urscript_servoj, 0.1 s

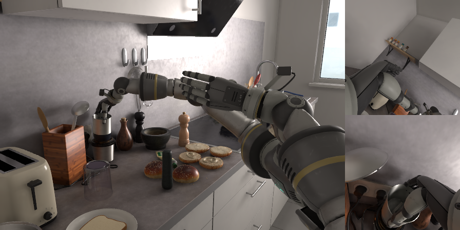R joints -9 139 28 48 102 -57 70, 833 -552 1112, 31 4 -95, 40 -91 10, 80, tips 12 -7 104, 18 87 105, 3 85 106, -11 82 103, -23 81 89. L joints 138 62 -43 135 -120 52 -43, 540 85 1356, 27 -96 4, -92 -27 -28, 81, tips 13 10 103, 18 -89 104, 3 -90 105, -11 -90 102, -24 -88 86. Torso joints 105. Camera 714 713 1443, -15 -96 -25, -99 16 0
servoj([-0.1638, 2.4298, 0.4901, 0.8434, 1.7718, -0.9974, 1.2279]) # right
rq_move(2) # right
set_thumb([0.012, -0.007, 0.104]) # right
set_index([0.018, 0.087, 0.105]) # right
set_middle([0.003, 0.085, 0.106]) # right
set_ring([-0.011, 0.082, 0.103]) # right
set_little([-0.023, 0.081, 0.089]) # right
servoj([2.4032, 1.0736, -0.7461, 2.3563, -2.0860, 0.9139, -0.7474]) # left
rq_move(0) # left
set_thumb([0.013, 0.010, 0.103]) # left
set_index([0.018, -0.089, 0.104]) # left
set_middle([0.003, -0.090, 0.105]) # left
set_ring([-0.011, -0.090, 0.102]) # left
set_little([-0.024, -0.088, 0.086]) # left
set_torso([0.105])

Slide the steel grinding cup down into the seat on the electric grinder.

servoj([-0.1520, 2.4260, 0.4826, 0.8686, 1.7621, -0.9957, 1.2453]) # right
rq_move(50) # right
set_thumb([0.012, 0.024, 0.106]) # right
set_index([0.017, 0.072, 0.108]) # right
set_middle([0.004, 0.074, 0.106]) # right
set_ring([-0.009, 0.076, 0.104]) # right
set_little([-0.023, 0.082, 0.089]) # right
